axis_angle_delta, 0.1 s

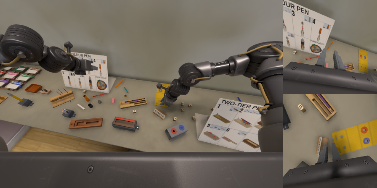R 460 -143 98, 15 23 -96, 96 -28 8, 14. L 572 284 298, 67 -18 -72, -13 -98 12, 24. Base. Head 0 54. Camera 123 -1 658, 59 0 -81, 0 -100 0

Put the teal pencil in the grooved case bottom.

right position: 0.1 0.1 0.1; rotation: -0.86 0.50 -0.01 0.5
left position: 1.7 -3.0 -4.4; rotation: 0.00 0.53 0.85 9.4
head: 0.0 -0.1
